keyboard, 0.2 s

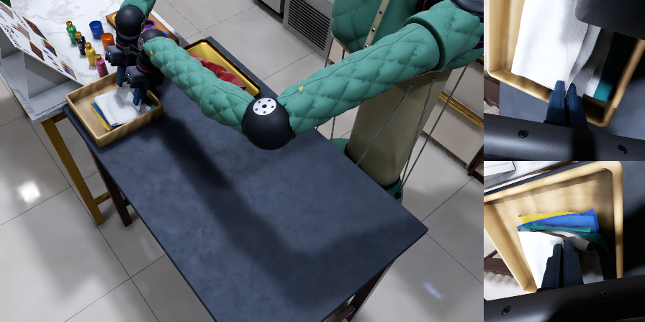R -391 1033 1061, -27 91 -30, 74 40 54, 2. L -325 1030 975, -36 91 -20, 72 41 56, 2. Base. Camera 1104, 0 81 58, 100 0 0

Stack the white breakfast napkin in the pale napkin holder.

R> d2 f1 w1 x2 L> d2 f2 w1 z2
